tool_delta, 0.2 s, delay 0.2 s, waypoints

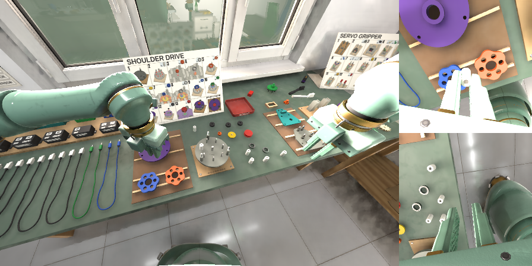R 316 322 194, 0 100 -1, 34 -1 -94, 20. L -142 365 215, -1 100 0, 94 1 -35, 13. Base. Head 0 51. Camera 494, 0 78 63, 100 0 0

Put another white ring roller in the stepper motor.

R499500501499501501500 L572619492499500518498 B500500500
